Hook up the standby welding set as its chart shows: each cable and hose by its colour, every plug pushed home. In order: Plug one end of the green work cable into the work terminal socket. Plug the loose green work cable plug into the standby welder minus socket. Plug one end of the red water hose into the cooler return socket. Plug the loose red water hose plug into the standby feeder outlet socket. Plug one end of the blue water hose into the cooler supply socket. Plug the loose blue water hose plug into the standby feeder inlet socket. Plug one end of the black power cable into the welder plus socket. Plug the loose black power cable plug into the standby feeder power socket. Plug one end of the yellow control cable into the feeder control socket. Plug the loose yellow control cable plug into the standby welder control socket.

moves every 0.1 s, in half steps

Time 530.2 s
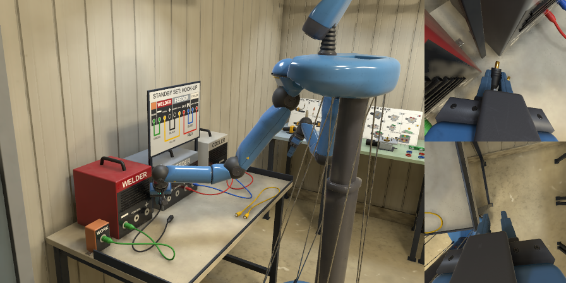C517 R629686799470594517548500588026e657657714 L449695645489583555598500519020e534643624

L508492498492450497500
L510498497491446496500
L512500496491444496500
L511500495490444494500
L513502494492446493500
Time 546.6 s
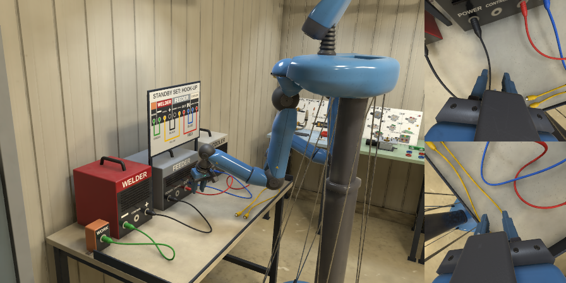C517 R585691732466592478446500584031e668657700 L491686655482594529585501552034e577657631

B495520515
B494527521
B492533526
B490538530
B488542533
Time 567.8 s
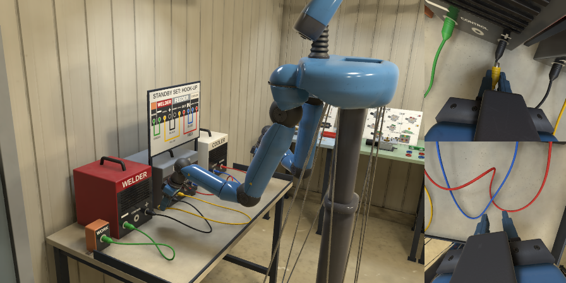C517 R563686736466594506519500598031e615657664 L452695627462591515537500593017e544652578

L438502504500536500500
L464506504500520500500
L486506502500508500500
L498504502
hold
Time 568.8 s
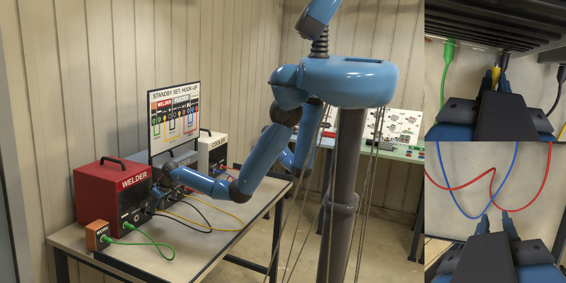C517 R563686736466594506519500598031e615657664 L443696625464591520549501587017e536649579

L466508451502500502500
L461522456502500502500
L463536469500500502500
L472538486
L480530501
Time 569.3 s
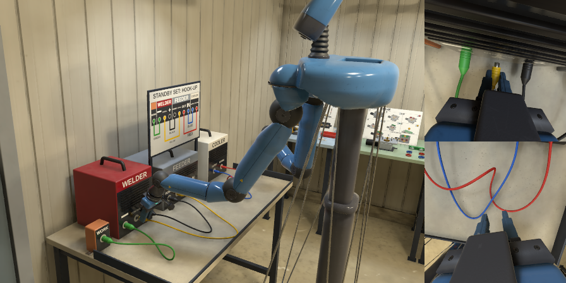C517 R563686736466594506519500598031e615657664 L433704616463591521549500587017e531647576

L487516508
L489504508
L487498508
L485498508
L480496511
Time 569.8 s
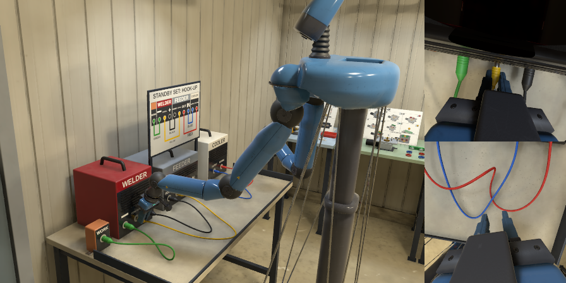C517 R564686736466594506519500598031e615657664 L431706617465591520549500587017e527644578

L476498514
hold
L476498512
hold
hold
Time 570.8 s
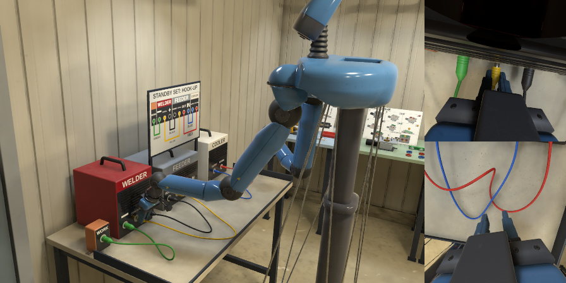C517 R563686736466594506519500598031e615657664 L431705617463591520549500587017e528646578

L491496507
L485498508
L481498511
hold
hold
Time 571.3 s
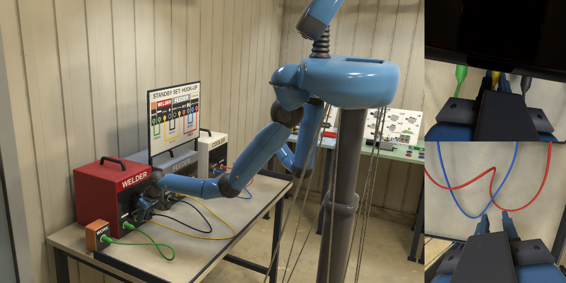C517 R564686736466594506519500598031e615657664 L430705618464591520549500587017e525644579

L481498509
L474498514
L474498514
L476498514
L479498511
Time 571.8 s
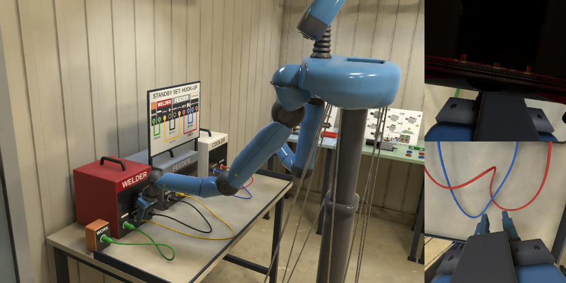C517 R564685735466594506519500598031e615657664 L429705618465592519549500587017e523642580

L487498506
L496498501
L506498497
L506498497
hold
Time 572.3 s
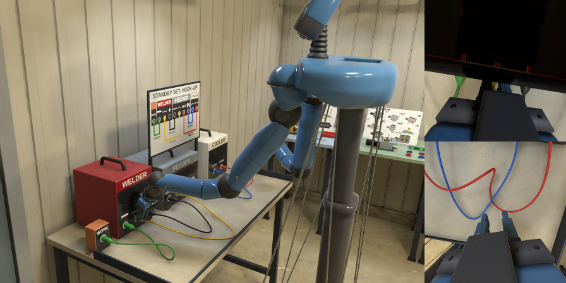C517 R563686736466594506519500598031e615657664 L429705618463591520549501587017e526644579

hold
L506496499500500500514
hold
hold
hold
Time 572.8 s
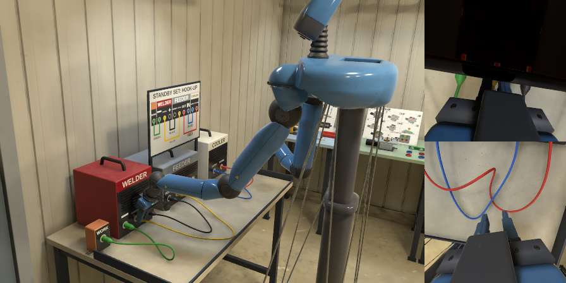C517 R563686736466594506519500598031e615657664 L429705618463591520549501587024e526644579

hold
hold
L502494498
R498500500 L504482497
L511464494
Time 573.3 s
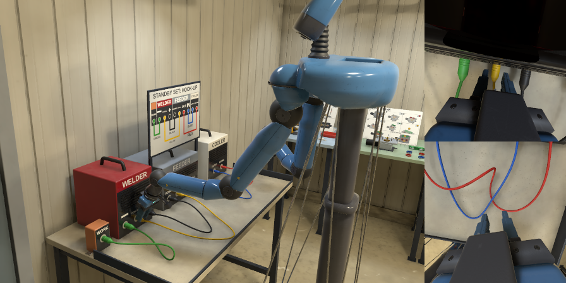C517 R563686736466594506519500598031e615657664 L431702618463591520549501587031e527645578

L522448488
L539444478
L559450464
L574456456
L584458452
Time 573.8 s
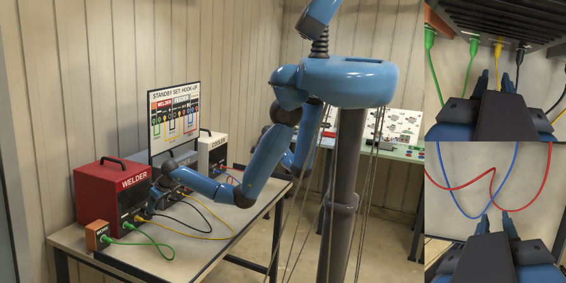C517 R563686736466594506519500598031e615657664 L446688609463590520549501587031e540652573

L585458450
L584458452
L572464458
L552474470
L530486483
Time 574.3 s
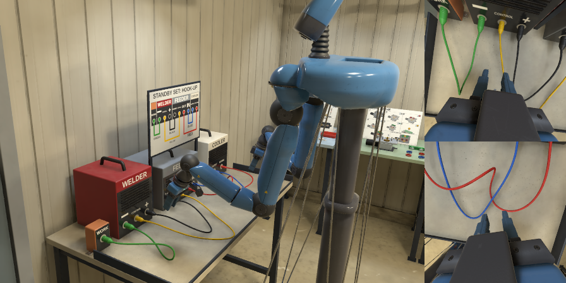C517 R563686736466594506519500598031e615657664 L465678598462590521549501587031e557656566

hold
L500500498
hold
hold
hold
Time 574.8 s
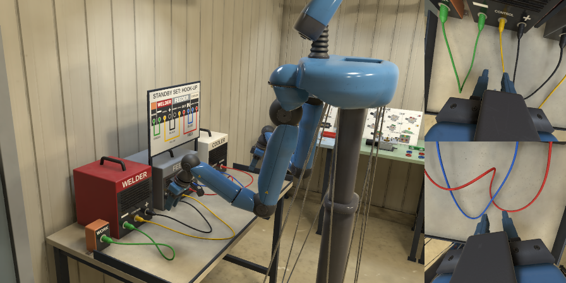C517 R563686736466594506519500598031e615657664 L465678598463591520549501587031e558657566

hold
hold
hold
hold
hold
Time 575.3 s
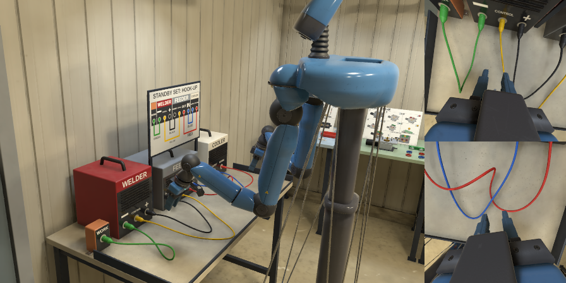C517 R563686736466594506519500598031e615657664 L465678598463591520549501587031e558657566

hold
hold
hold
hold
hold
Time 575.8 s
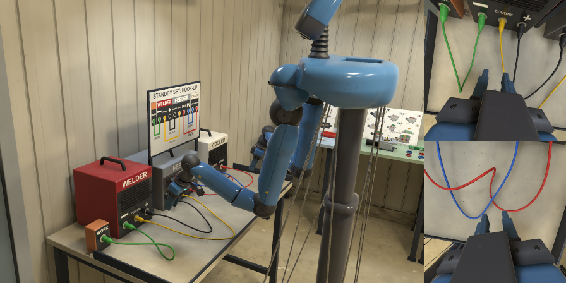C517 R563686736466594506519500598031e615657664 L465678598463591520549501587031e558657566

done
